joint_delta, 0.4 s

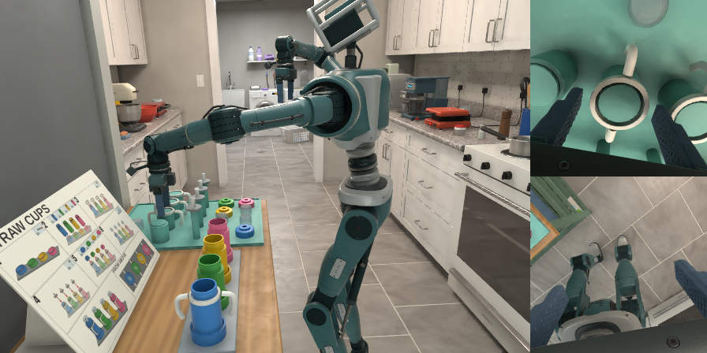R joints 127 46 -92 121 -55 98 -103, 316 -156 371, 0 0 -100, 0 -100 0, 110. L joints 85 52 -102 69 -87 75 42, 538 401 81, 0 0 -100, 43 -90 0, 72. Torso joints 472. Base. Camera -205 1281 522, 38 -87 -30, -92 -39 -3

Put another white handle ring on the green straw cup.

L490496499494498490499500
